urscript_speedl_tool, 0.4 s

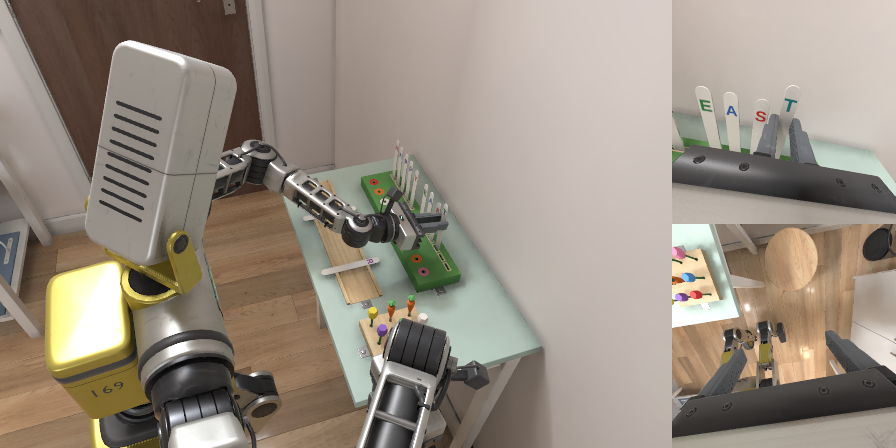R 91 685 267, 0 100 0, 37 0 -93, 110. L 249 818 796, 94 17 30, 30 0 -95, 17. Base. Camera 947, 1 72 69, 100 -1 0

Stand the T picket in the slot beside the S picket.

speedl(in_tool([0.000, 0.000, 0.000, 0.00, 0.00, 0.00]), a=5) # right
rq_move(0) # right
speedl(in_tool([0.009, 0.001, 0.000, 0.00, 0.04, 0.00]), a=5) # left
rq_move(255) # left
set_base([0.000, 0.000, 0.000])
